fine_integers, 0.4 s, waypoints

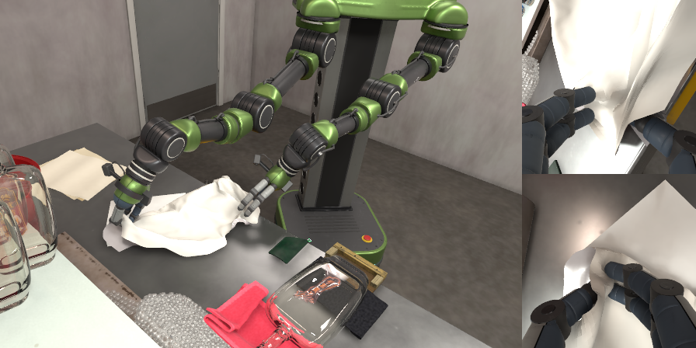R 635 -772 800, -21 -31 -93, -87 50 3, 0, tips 0 -4 146, 12 5 148, -12 4 147. L 585 -476 787, 43 -71 -56, -70 13 -71, 23, tips 0 19 145, 12 -21 146, -12 -21 146. Camera 1350 -570 1403, -83 13 -55, 11 99 7
63537,-77231,80047,13999,-24097,2356,0,0,-405,14588,1152,460,14780,-1151,442,14689,58453,-47640,78662,14454,-23576,14786,2311,0,1919,14483,1152,-2107,14646,-1151,-2097,14650

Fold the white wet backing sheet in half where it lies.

63802,-78164,80176,14006,-24122,2431,0,0,1304,13661,1151,-1069,14027,-1152,-762,14122,58395,-47607,77977,14481,-23632,14723,3792,0,3445,14798,1152,-2104,14640,-1151,-2182,14671
